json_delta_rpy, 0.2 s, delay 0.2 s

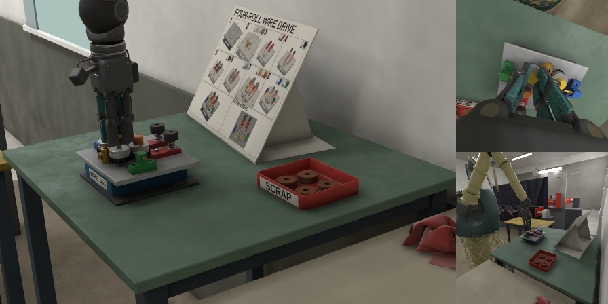R 585 -114 976, 0 0 -100, 35 94 0, 17. Base. Camera -263 -1078 1379, 73 60 -34, 62 -78 -5

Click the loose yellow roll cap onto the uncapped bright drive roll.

{"arm": {"position": {"x": 0.1, "y": 0.0, "z": -5.2}, "grip": 0.12}}
